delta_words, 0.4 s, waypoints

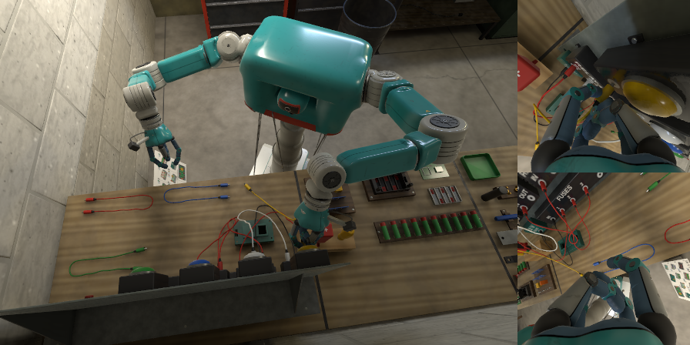R -272 753 377, 23 80 -55, -31 60 74, 0, tips 0 22 80, 15 0 123, 0 -7 98, -15 0 123. L 123 697 118, -14 79 -60, 27 -55 -79, 0, tips 0 -22 80, 12 0 123, 0 7 98, -9 0 121. Base. Camera 1860, 1 91 42, 100 -1 0

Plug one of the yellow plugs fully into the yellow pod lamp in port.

R near 1t500501505i500500500m500490489r500500500 L right 2 down 1 near 5 tipright 2t500499505i483500491m500509488r514500492 B500500500
